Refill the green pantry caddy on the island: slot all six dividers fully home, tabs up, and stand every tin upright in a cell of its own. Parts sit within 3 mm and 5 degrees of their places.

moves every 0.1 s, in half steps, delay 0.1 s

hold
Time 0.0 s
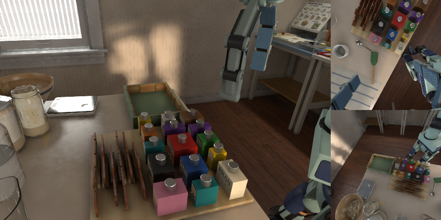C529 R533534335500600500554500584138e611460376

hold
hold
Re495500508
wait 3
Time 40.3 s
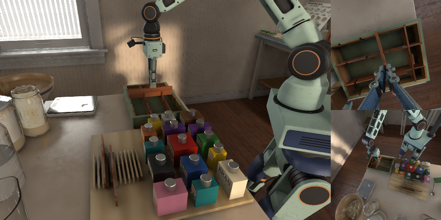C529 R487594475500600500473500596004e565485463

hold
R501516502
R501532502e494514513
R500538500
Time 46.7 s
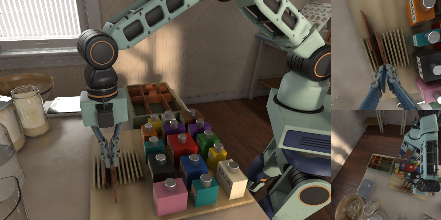C529 R467597361500600499596500527004e539496402

R515422566500482500500
R523448594502466499500
R526474611501454497500
R526490615501444497500e529466574
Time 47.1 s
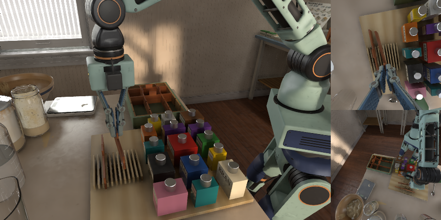C529 R471581374499600500592501540004e547485410

R527500617501440497500e529472574
R527500617502440499500e533478565
R528500614502440499500e535480561
R526500615500442500500
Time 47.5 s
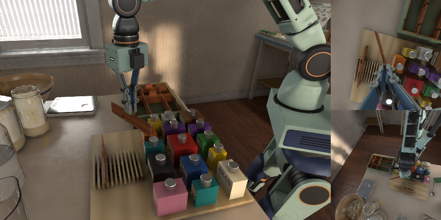C529 R476580400500600500566501575004e555478426

R527502617501440497500
R528502614501440497500
R526504615502440499500
R527504617500440500500
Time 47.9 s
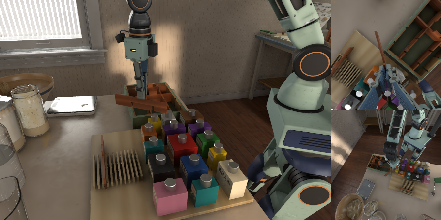C529 R482580425500600500527500596004e562475438

R528508614500440500500
R525514614502444499500
R523522603502460499500e518512552
R520530586502476499500
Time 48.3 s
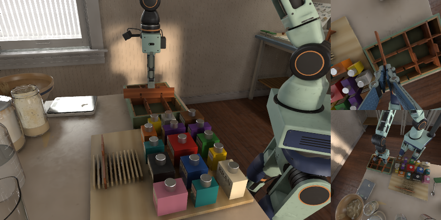C529 R488582450500600500483500599004e568475449

R512534551
R504532518
R501520502
hold
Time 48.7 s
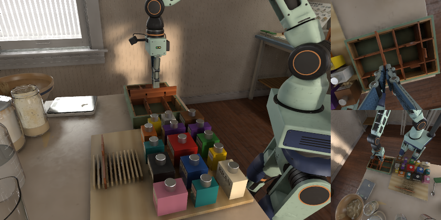C529 R491589462500600500473500596004e568478456

hold
hold
R497504499500498500500
R497508499
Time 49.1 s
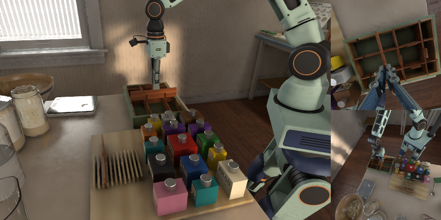C529 R491590462500600500473500596004e568478456

R499508498
R500508500
R500512500
R500514500
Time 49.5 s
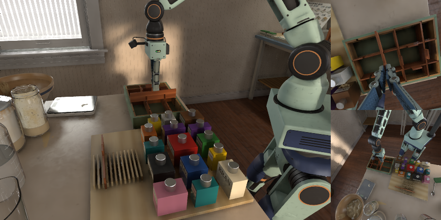C529 R491591462500600500472500596004e567479457

R500510500
hold
hold
hold
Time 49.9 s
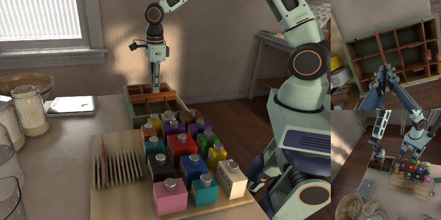C529 R491593462500600500472500596004e567480457

hold
R502514499
R502530499
R500538500
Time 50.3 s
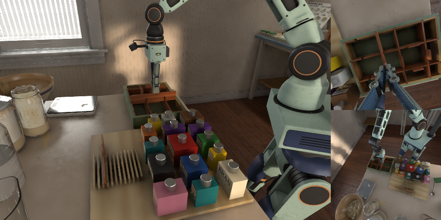C529 R491594462500600500472500596004e566480457

R500534500
R500524500
R500512500
hold
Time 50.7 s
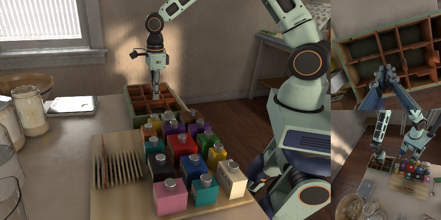C529 R491601462500600500472500596004e563483458

R500502500
hold
hold
R500500500500500500513
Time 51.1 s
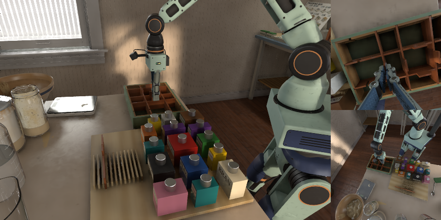C529 R491602462500600500472500596004e563483458

hold
hold
hold
hold
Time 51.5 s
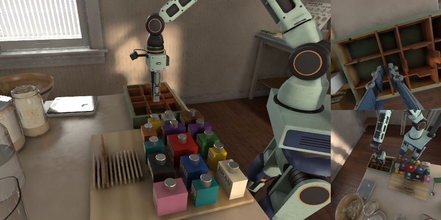C529 R491602462500600500472500596019e563483458

hold
hold
hold
R500480500
R499456498
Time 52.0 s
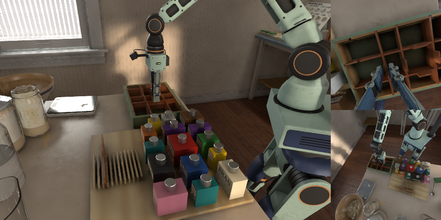C529 R491602462500600500472500596019e563483458

R494434487500498500500
R488426470500494500500
R475450436500478500500
R462484408499458498500
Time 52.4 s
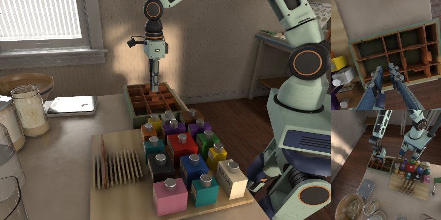C529 R489588457499600501468499595019e567478455

R456502393499444498500e459522487
R455504392500436500500e458526488
R457502392500434500500
R457502392498434501500
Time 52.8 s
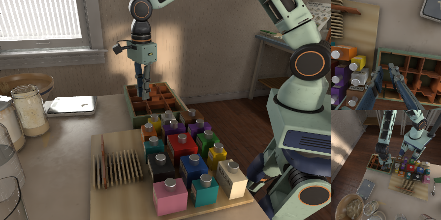C529 R480587435500600500432500573019e560482451

R456504391498434501500
R457506392498434501500
R457506392498436501500
R456506393499436503500
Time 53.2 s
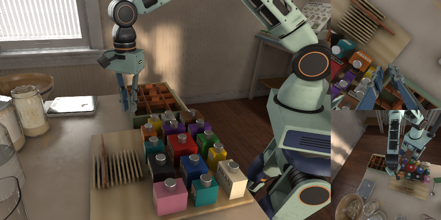C529 R470588411500600500405501531019e548489445

R456508393499434503500
R459512394500436500500
R461518402500450500500
R466520413499466503500e460552447
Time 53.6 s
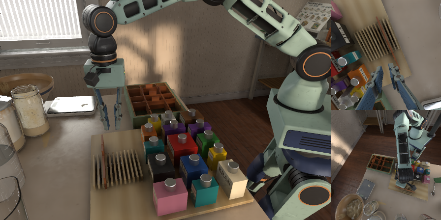C529 R461590388501600500401501484019e536500433

R477522444499482503500
R488522472
R495512491
R499504498
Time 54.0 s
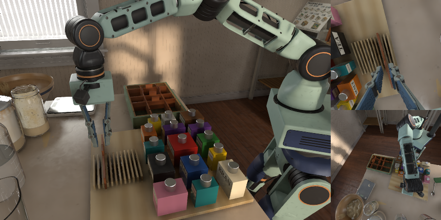C529 R457595377501600500404501473019e530509424

hold
hold
R499512503499500503500
R500522504
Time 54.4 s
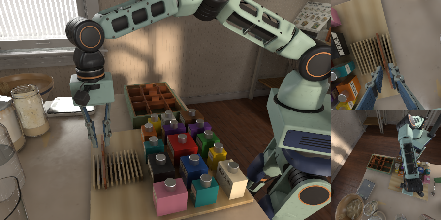C529 R457595377500600499404500473019e530509424

R500528504
R500528500
R499520498
R502508499
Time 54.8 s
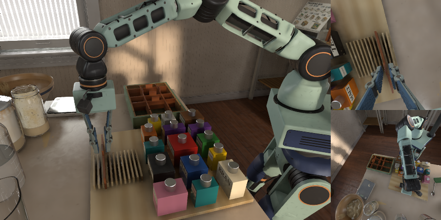C529 R457601378499600499404499473019e529510425

hold
R500500500
hold
R500500500500500500481
R500500500
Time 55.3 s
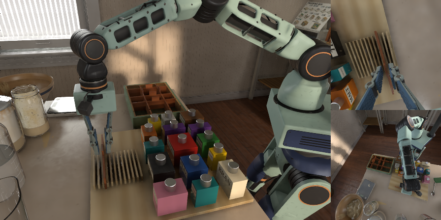C529 R457602378499600499404499473019e529511425

hold
hold
hold
hold
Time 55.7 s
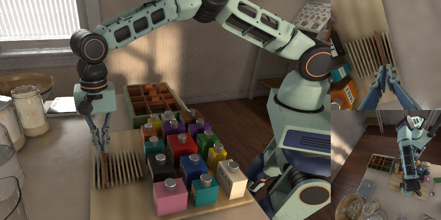C529 R457602378499600499404499473004e529511425

hold
hold
R500478500
R501454502
R508424514
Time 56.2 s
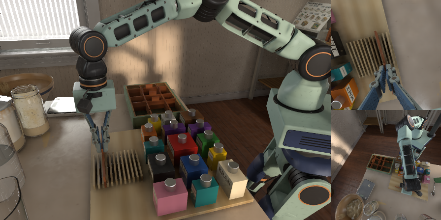C529 R457599378499600499404499473004e529510425

R517412532500508500500
R536426562499530498500
R550456589499554498500
R557476604499570498500e563436565
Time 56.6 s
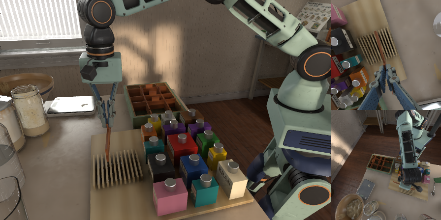C529 R462583387498600499401498488004e536499430

R559488604500578496500
R561494603500580496500
R560498606501580497500
R561500608501580497500
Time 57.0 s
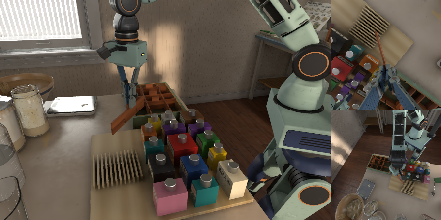C529 R475580410499600499410499544004e551485442

R560502606499580498500
R558506603499580498500
R558512603501578497500
R554522591502556499500e540484515
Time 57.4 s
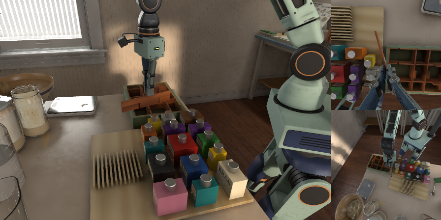C529 R488581433499600499452500588004e566475446

R543532574502532499500
R523536542502514499500
R507532512
R500520500
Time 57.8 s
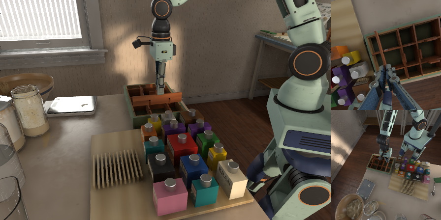C529 R496588446499600500473500596004e572473449

R499506498500500500500
hold
hold
R499504498
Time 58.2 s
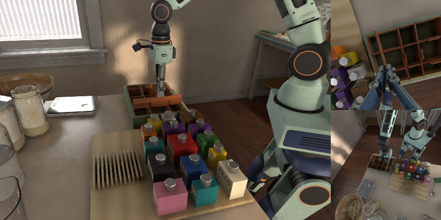C529 R496590446500600500473500596004e571474449

R499510498
R499512498
R500510500
R500510500
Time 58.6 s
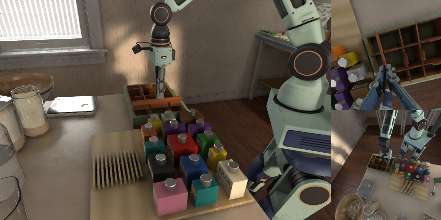C529 R495592445500600500472500596004e570475450

R500512500
R500510500
hold
hold
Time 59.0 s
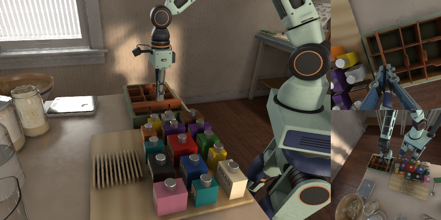C529 R495594445500600500473500596004e569475450

hold
R500514500
R500530500502502499500
R500536500
R500532500
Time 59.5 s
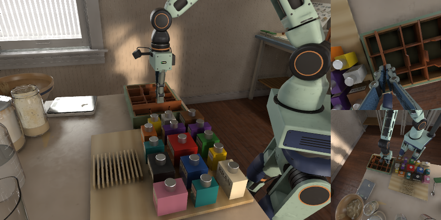C529 R496597446500600500473500596004e567477451

R500522500
R500514500
hold
hold
